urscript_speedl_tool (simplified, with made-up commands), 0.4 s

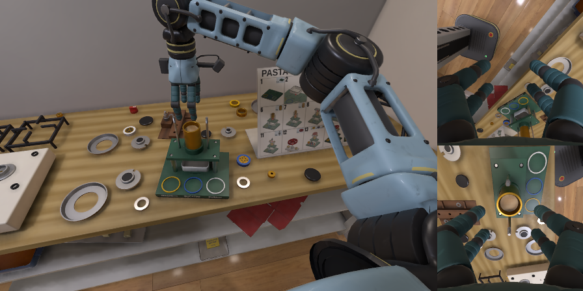R -79 294 429, -1 100 0, -4 0 -100, 62, tips 18 -40 131, 19 39 131, -19 39 131, -19 -38 131. L -331 243 24, 0 100 0, -74 0 67, 49, tips 19 33 131, 19 -33 131, -19 -33 131, -19 33 131. Base. Head -29 46. Camera 562, 0 72 70, 100 0 0

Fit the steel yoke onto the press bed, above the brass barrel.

right: speedl(in_tool([0.000, 0.000, 0.000, 0.00, 0.00, 0.00]), a=5)
right: rq_move(109)
right: set_thumb([0.000, 0.000, 0.000])
right: set_index([0.000, 0.000, 0.000])
right: set_middle([0.000, 0.000, 0.000])
right: set_ring([0.000, 0.000, 0.000])
left: speedl(in_tool([0.000, 0.000, 0.000, 0.00, 0.00, 0.00]), a=5)
left: rq_move(141)
left: set_thumb([0.000, 0.000, 0.000])
left: set_index([0.000, 0.000, 0.000])
left: set_middle([0.000, 0.000, 0.000])
left: set_ring([0.000, 0.000, 0.000])
set_base([0.000, 0.000, 0.000])
set_head([0.00, 0.00])
